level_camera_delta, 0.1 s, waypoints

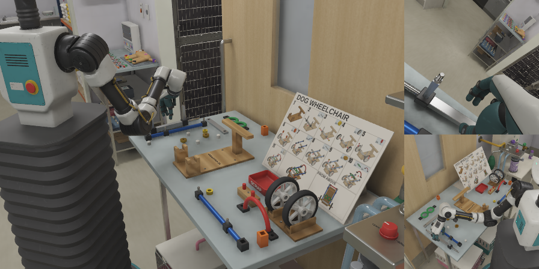R -193 662 1668, 0 100 0, -49 0 87, 39, tips 15 20 124, 24 74 126, 6 74 125, -10 40 66, -21 39 59. Base. Camera 734, -2 42 91, 100 5 0

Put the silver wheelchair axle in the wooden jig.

R500505500500501500501t500500500i500500500m500500500r500500499l500500500 B500500500
